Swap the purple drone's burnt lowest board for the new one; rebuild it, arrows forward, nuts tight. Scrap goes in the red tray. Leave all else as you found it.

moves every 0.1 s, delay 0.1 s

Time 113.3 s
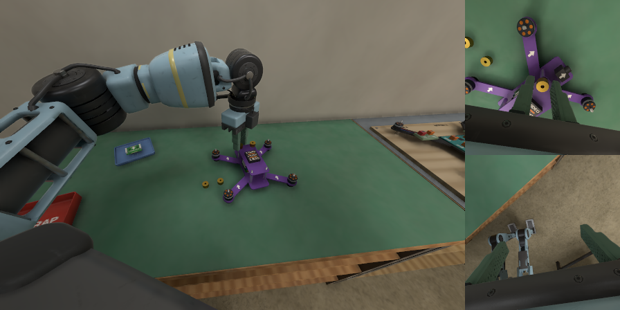C544 R600546257500600501595500468110e625497184 L505579344500600500574500567025e433532317 E519544

L500500500500559500500
L500500500500559500500e501499500
L500500500500559500500
L500500500500558500500
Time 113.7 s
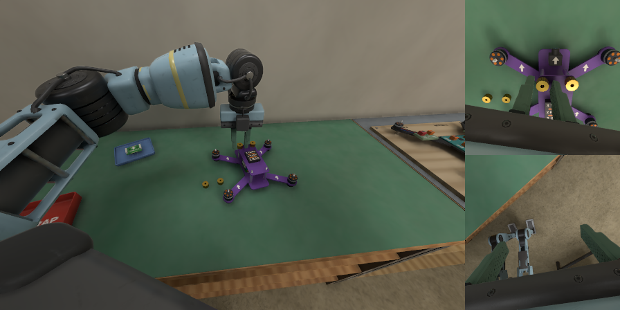C544 R600546257500600501595500468110e625497184 L505579344500600500599500485025e433532317 E519544

L500501500500559500500
L500500500500559499500
L500499500500546499500
L500500500500522500500
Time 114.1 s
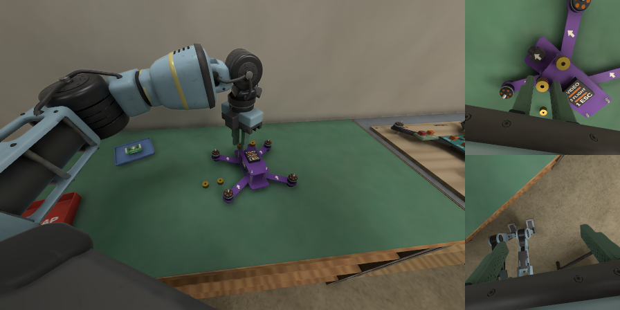C544 R600546257500600501595500468110e625497184 L505579344500600500558500418025e433534317 E519544

hold
hold
L500500500500500500500
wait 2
L500500500500500500489
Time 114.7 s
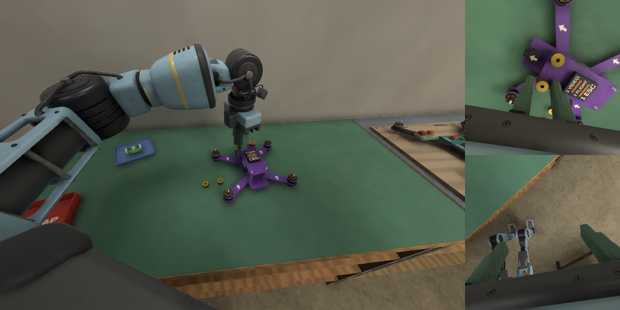C544 R600546257500600501595500468110e625497184 L505579344500600500553500415025e434534317 E519544

hold
hold
L500500500500500500495
L500500500500487500500
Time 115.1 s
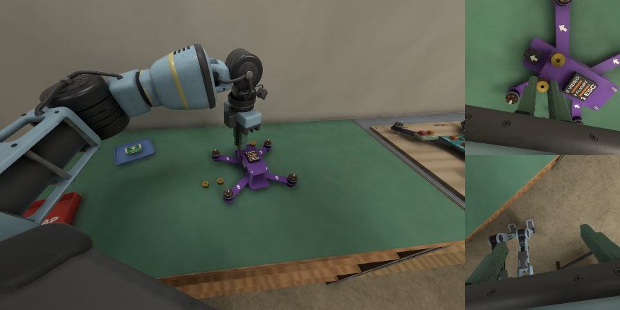C544 R600546257500600501595500468110e625497184 L505579344500600500553500415017e434534317 E519544

L500500500500463500500
L500500500500447501500e499495499
L500500500500442501500
L500500500500442501500
